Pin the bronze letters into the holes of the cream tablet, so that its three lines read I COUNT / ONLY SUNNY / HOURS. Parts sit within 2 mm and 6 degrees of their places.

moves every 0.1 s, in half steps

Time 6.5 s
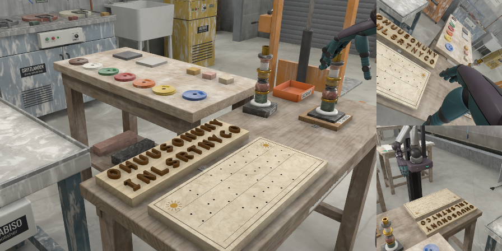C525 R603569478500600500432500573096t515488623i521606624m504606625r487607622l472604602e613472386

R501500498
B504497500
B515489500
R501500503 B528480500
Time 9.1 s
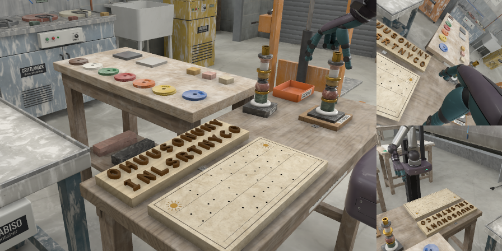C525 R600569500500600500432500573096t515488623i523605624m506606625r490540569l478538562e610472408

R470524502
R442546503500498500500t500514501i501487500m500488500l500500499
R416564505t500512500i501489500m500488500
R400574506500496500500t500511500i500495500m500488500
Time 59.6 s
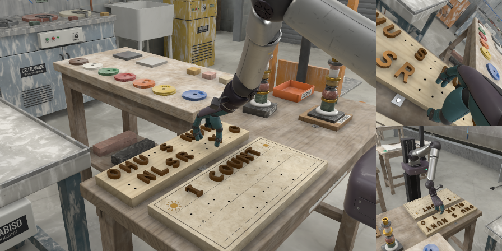C525 R520636511500600500425500566055t515512624i524582625m506582625r490540566l479539559e545520432

R532498628
R530498627
R530498627e527566573
R530498627
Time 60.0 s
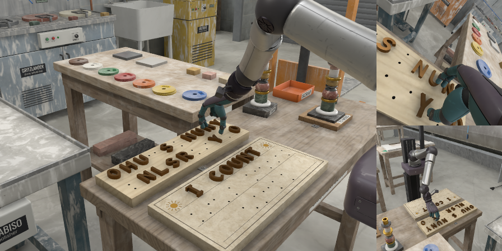C525 R525636533500600500425500566055t515512624i524582625m506582625r490540566l479539559e550529446

R529498624
R526500613
R523502598
R517506570
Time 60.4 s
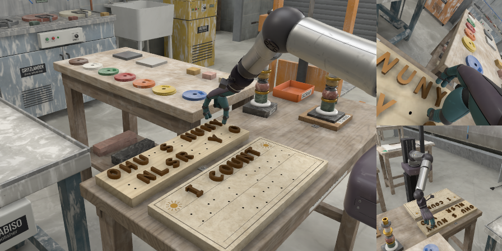C525 R529636552500600500425500566055t515512624i524582625m506582625r490540566l479539559e557541458

R513508548
R507508524
hold
hold
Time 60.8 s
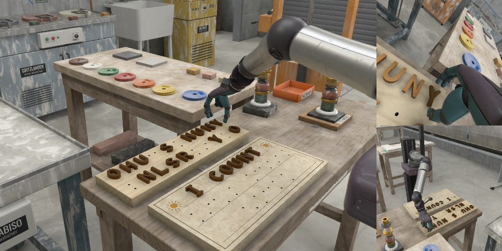C525 R530638557500600500425500566055t515512624i524582625m506582625r490540566l479539559e561547462

hold
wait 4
R499498497
hold
hold
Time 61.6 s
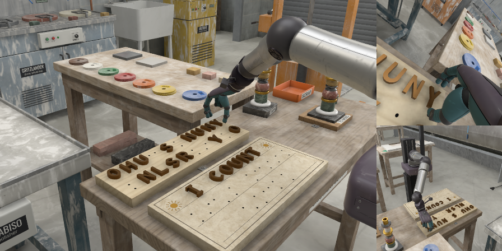C525 R530638557500600500425500566055t515512624i524582625m506582625r490540566l479539559e561547462

hold
R503508499500502500500
R503518499
R504524497
R504520497t500505500i500495500m500495500
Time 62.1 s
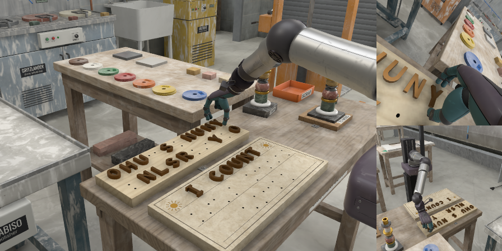C525 R530640557500600500426500567055t515512624i524582625m506582625r490540566l479539559e561548462

R504514497
Rt500505500i500495500m500495500
R501502498t500504500i500495500m500495500
Rt500504500i500495500m500495500
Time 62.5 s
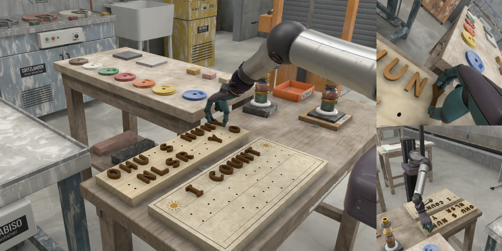C525 R530642557500600500426500567044t515516624i524575625m506575625r490540566l479539559e561549463

Rt500504500i500495500m500495500
Rt500502500i500499500m500499500
Rt500507499i500498499m500498499r500500499l500500499
R503498499t501512498i500496499m500496499r500500497l500500497
R503486499t501513498
R503470499t501513498i499494499m500494498r500500497l501500497e494488494
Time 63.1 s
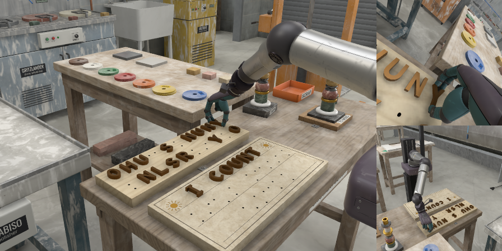C525 R530642557500600500426500567041t515518624i524574625m506574625r490540563l479539557e561549463

R504460497t501512498r500500497e490484493
R507462490i499493499l501501498e491476491
R520472475m500494499r500500497l500500498e490462485
R539480460
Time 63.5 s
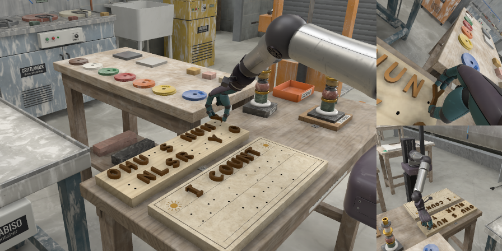C525 R531636555500600500426500567041t515518624i524574625m506574625r490540560l479540554e559544461

R561490437r500501497l500500498
R574496419
R584498409e504424475
R588498406r500501498l500501499e508430477
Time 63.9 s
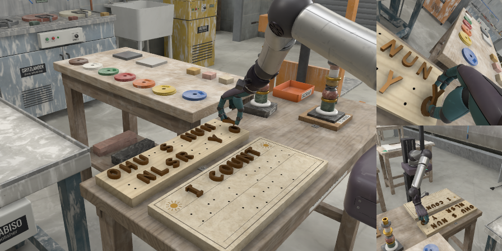C525 R543635544500600501426499567041t515518624i524574625m506574625r490541558l479540552e559531456

R589500405e509440478
R588498406e512446482
R588500406r499501499l500501499
R588498406
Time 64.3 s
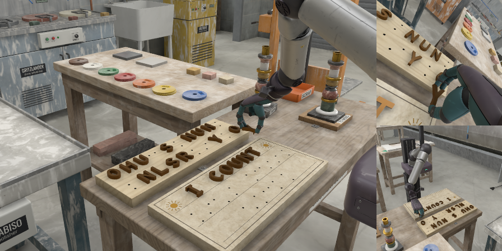C525 R557635528500600501426499567041t515518624i524574625m506574625r490542556l478541551e561521453

R588500406
R587500408
R581500416e514478496
R570502428
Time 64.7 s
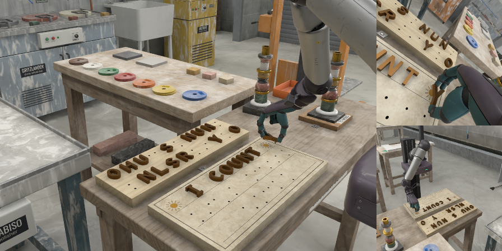C525 R572635512500600501426499567041t515518624i524574625m506574625r490543556l478542551e565514451

R551506446
R536512462
R520510479
hold
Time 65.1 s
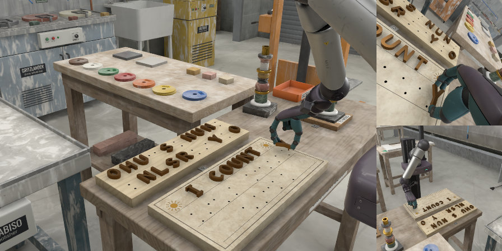C525 R579636505500600500426500567041t515518624i524574625m506574625r490543556l478542551e566514452

hold
hold
hold
R503502499
R503504499
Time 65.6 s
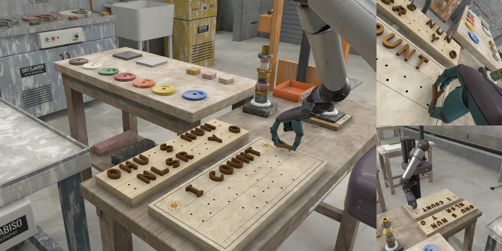C525 R580637504500600500426500567041t515518624i524574625m506574625r490543556l478542551e566514452

R503508499
R501510498
R501512498
R501514498
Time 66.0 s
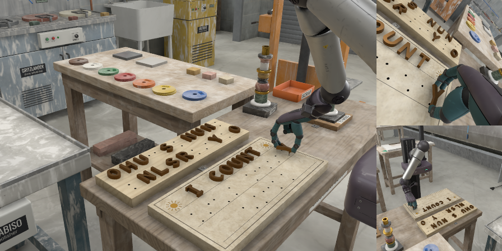C525 R580639504500600500426500567041t515518624i524574625m506574625r490543556l478542551e566516453

R501514498
R503514499
R503514499
R503510499
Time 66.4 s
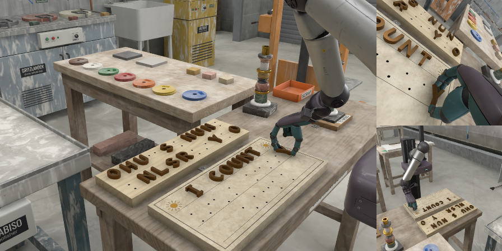C525 R580642504500600500426500567041t515518624i524574625m506574625r490543556l478542551e565518455

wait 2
R501500498t500509499i500496500m500495499
Rt500503500i500499500m500498500
Rt500499500i500501500m500501500
R501496498t500497500i500503500m500503500
R501484498t500495500i500505500m500506500
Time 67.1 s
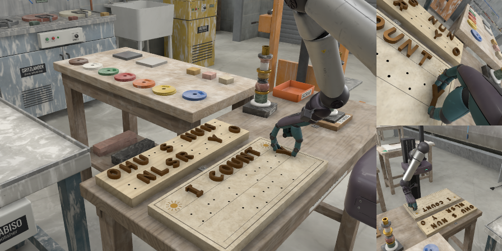C525 R580642504500600500426500567046t515515624i524576625m506576625r490543556l478542551e565519455

R500470500t500494500i500507500m500508500r500500503l500498504
R499466502t500497500i500505500m500505500r500499504l500499503
R494472506500498500500r500498507l501498506
R477482517500496500500t500501500r500499504l501500503
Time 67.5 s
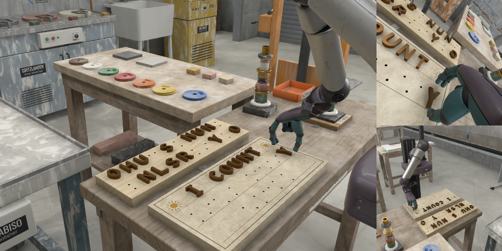C525 R579637505500600500425500567055t515511624i524581626m507582625r490541562l478540556e566515453

R455488533500494500500r500500504l500500503
R431494549500492500500r500500502l500500502
R414496563500490500500r500500502e478520495
R403498573500490500500r500500502l501500501e476528499
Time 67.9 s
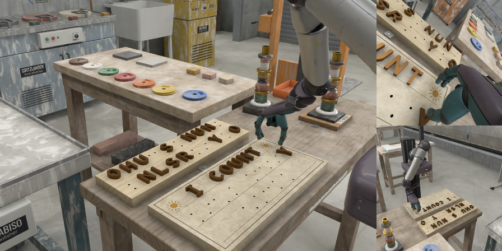C525 R567636514500600500422500563055t515512624i524581626m507582625r490541564l478539558e564515451

R399498575500488500500l501500501e478534504
R399498575500488500500r500499501e480540508
R400498574502488501500e481546510
R402498575502490501500e484550514
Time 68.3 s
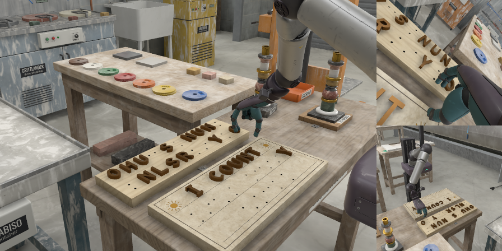C525 R550636527501600500418501557055t515512624i524581626m507582625r490540566l479539559e560522452

R399498575502488501500e484558517
R399496575502488501500e487566520
R403498573502488501500e490576524
R411498566502490501500
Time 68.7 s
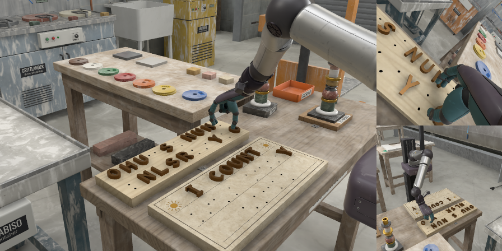C525 R532636540501600500414501551055t515512624i524581626m507582625r490540566l479539559e558533456

R423500559502492501500
R443506544501494503500
R462510530
R481508515500498500500
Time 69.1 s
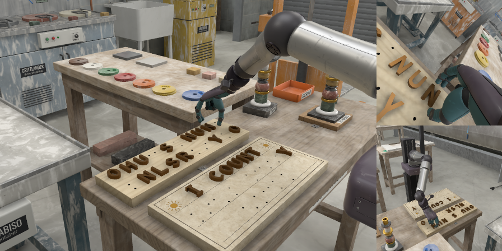C525 R523637548500600500412500548055t515512624i524581626m507582625r490540566l479539559e559544460

R493504505
hold
hold
hold
R503508499
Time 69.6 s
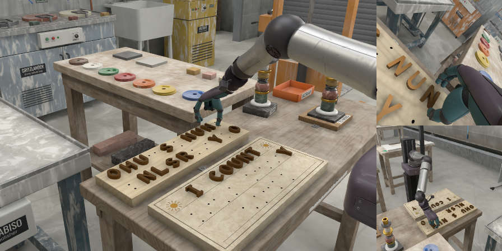C525 R522638548501600500412501548055t515512624i524581626m507582625r490540566l479539559e559545460

R504518497
R504524497
R501522498t500505500i500495500m500495500
R501514498501500503500
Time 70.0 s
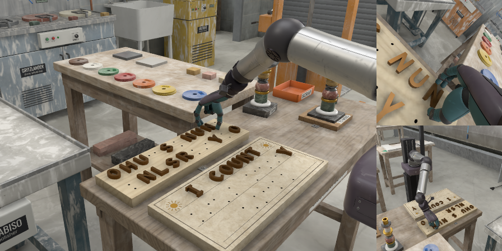C525 R522641548501600500412501548050t515514624i524579626m506579626r490540566l479539559e559547461

Rt500505500i500495500m500495500
Rt500504500i500495500m500495500
R503502499500500500500t500499500i500499500m500495500
Rm500495500
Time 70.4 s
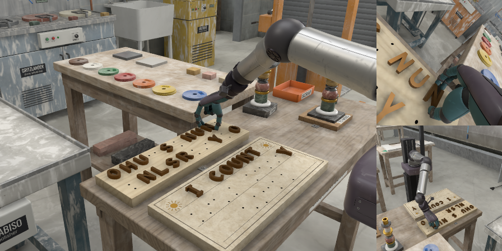C525 R522642548500600500412500548045t515516625i524577626m506574625r490540566l479539559e559548461

Rm500495500
Rm500495500
R504500497t500505499i500497499m500499499
R504486497t500510499i499495499m500497499r500500498l500500499
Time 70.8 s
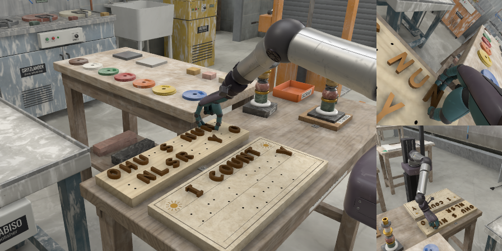C525 R522642548500600500412500548044t515516624i524576625m507572625r490540566l479539559e559548461

R504472497t501513498i499494499m500495498r500500497l500500497
R505460496r500500497l501500497
R509462491i500493499m499493498r500500497
R522472475r500500497l501501498e489464483
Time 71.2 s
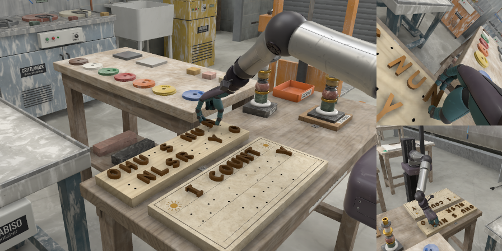C525 R523636547500600500412500548042t515517624i524575625m506572625r490540562l479540556e559544460

R539480460l500500498e486452475
R561488437t500512499r500500497l500500498
R578494421l500500498
R586498410r500501497l500501498
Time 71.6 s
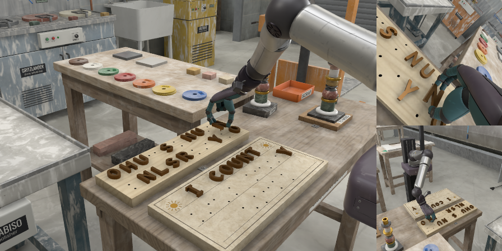C525 R533635537500600500412499548042t514517624i524575625m506572625r490540559l479540553e558533456

R590498407e509430475
R590498407e511440479
R591498410t501512498r500501499l500501499e513446480
R591500410e517452484
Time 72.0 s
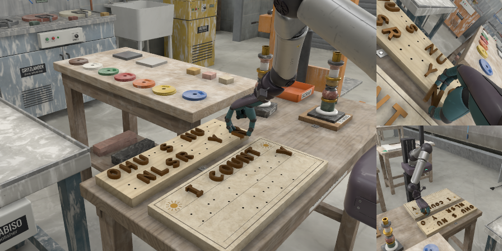C525 R548635521499600500412499548042t514517624i524575625m506572625r490541557l478541552e560521452

R592500408e518456487
R590500407r500501499l500500499e519462490
R589498409e518466491
R582500419
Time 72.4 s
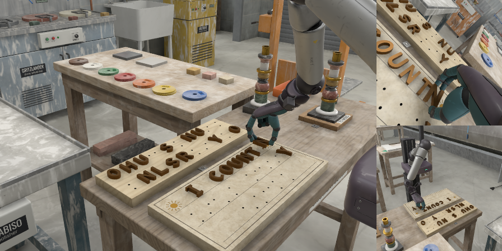C525 R563635506500600500412499548042t514517624i524575625m506572625r490542556l478542551e563514450

R571502429
R553506447
R536510462
R519510481
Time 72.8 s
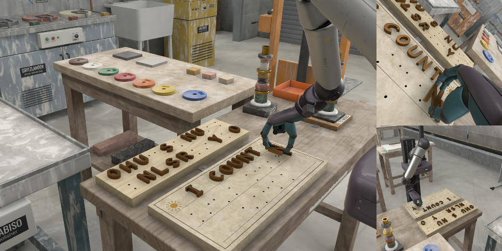C525 R572636497500600500412500548042t514517624i524575625m506572625r490542556l478541551e566512450

R509506491
hold
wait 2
R501500498500504500500
R499504497500510500500
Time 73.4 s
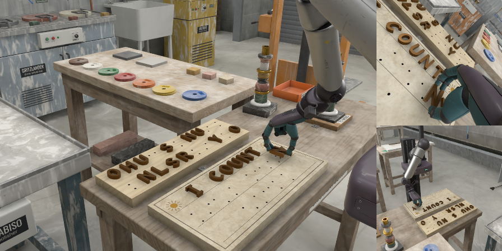C525 R573637496500600500412500548042t514517624i524575625m506572625r490542556l478541551e566512451

R499508497500512500500
R499510497
R501512498
R501512498500502500500
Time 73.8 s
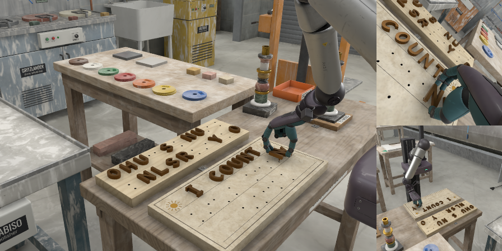C525 R572639496500600500415500553042t514517624i524575625m506572625r490542556l478541551e565513451

R503512499
R501512498
R501514498
R500512500t502512498i499494499r499501500
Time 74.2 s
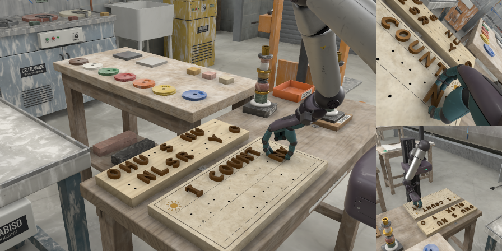C525 R572641496500600500415500553042t514517624i524575625m506572625r490542556l478541551e565515452

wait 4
Rt501507499i500497499m500497499
Rt500501500i500499500m500499500
R501498498t500498500i500502500m500502500
R501496498t500496500i500504500m500504500
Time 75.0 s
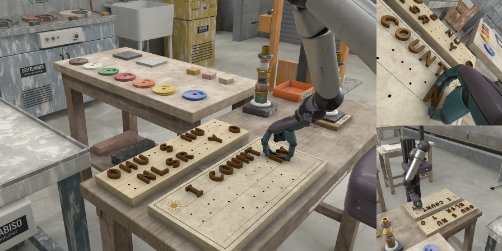C525 R572642496500600500415500553045t515514624i524576625m506573625r489543556l478542551e564516452

R501484498t500495500i500506500m500509500r500499501l500499501
R501470498m500508500r500500503
R500466500t500499500r500499504l501498505
R494472503r501497505l501499504
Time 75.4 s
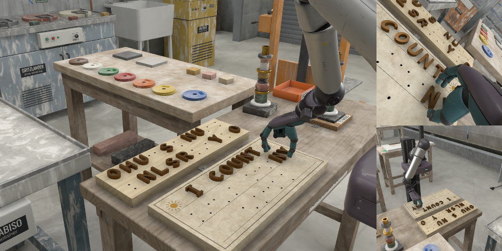C525 R572638496500600500415500553056t515511624i524581625m506581625r490542560l478540554e565513450

R473482513t500501500r500498506
R448488525500498500500r500499505l501500502
R419494538
R400496547500496500500l500500502e469514481
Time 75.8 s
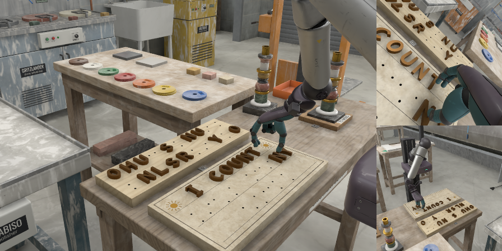C525 R562636501500600500415500553055t515511624i524581625m506581625r490540565l479539557e563511448

R388498554r500500501l500500502e465520484
R383498554502496501500e466526487
R382498555l500500502e468530492
R382498555502498501500
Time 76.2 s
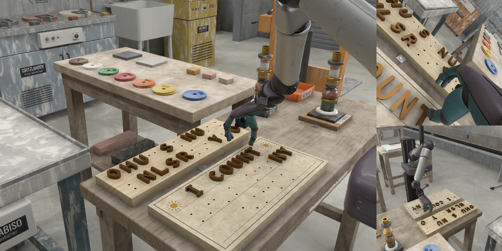C525 R543636511500600500414500551055t515511624i524581625m506581625r490540566l478539559e558515446

R382498555500498500500
R382498555500496500500l501500500
R382498555
R385498555502496501500e469564504
